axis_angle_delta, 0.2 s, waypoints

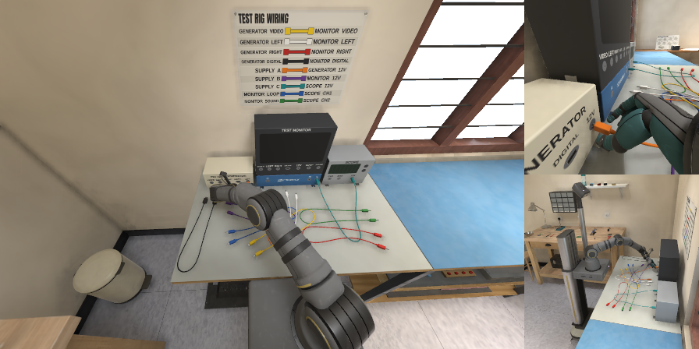R 617 198 50, 73 -2 -68, -3 -100 0, 15, tips 12 20 104, 13 59 106, 6 37 61. Base. Head -3 45. Camera 21 155 718, 71 -4 -71, -5 -100 0

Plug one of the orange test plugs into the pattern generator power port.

position: 0.1 0.0 0.0; rotation: 0.91 -0.20 0.36 0.4; gripper: 0.6; thumb: 0.0 0.5 0.0; index: 0.1 -0.8 0.0; middle: 0.0 0.0 0.1
base: 0.0 0.0 0.0
head: -0.1 0.0
